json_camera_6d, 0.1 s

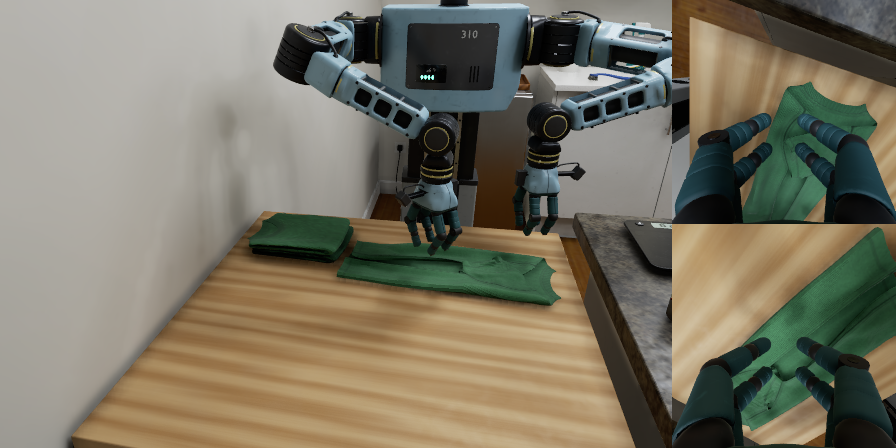R 191 36 1043, 1 90 43, -54 -36 76, 26, tips 19 -21 131, 19 21 131, -19 21 131, -19 -21 131. L 417 0 1109, 2 90 43, 7 43 -90, 26, tips 18 22 131, 19 -21 131, -19 -21 131, -19 21 131. Base. Camera 1425, -2 -90 -43
{"right": {"position": [0.191, 0.036, 1.043], "rotation": [-0.838, 0.244, -0.488, -0.545, -0.355, 0.760], "gripper": 0.026, "thumb": [0.019, -0.021, 0.131], "index": [0.019, 0.021, 0.131], "middle": [-0.019, 0.021, 0.131], "ring": [-0.019, -0.021, 0.131]}, "left": {"position": [0.417, 0.000, 1.109], "rotation": [0.998, -0.044, 0.053, 0.067, 0.432, -0.899], "gripper": 0.026, "thumb": [0.018, 0.022, 0.131], "index": [0.019, -0.021, 0.131], "middle": [-0.019, -0.021, 0.131], "ring": [-0.019, 0.021, 0.131]}, "base": [0.000, 0.000, 0.000]}

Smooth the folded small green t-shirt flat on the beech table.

{"right": {"position": [0.190, 0.034, 1.045], "rotation": [-0.838, 0.243, -0.488, -0.545, -0.353, 0.761], "gripper": 0.026, "thumb": [0.019, -0.022, 0.131], "index": [0.019, 0.021, 0.132], "middle": [-0.019, 0.021, 0.131], "ring": [-0.019, -0.021, 0.131]}, "left": {"position": [0.417, -0.001, 1.110], "rotation": [0.998, -0.045, 0.052, 0.067, 0.430, -0.900], "gripper": 0.026, "thumb": [0.018, 0.021, 0.131], "index": [0.019, -0.022, 0.131], "middle": [-0.019, -0.021, 0.131], "ring": [-0.019, 0.021, 0.131]}, "base": [0.004, 0.000, 0.046]}
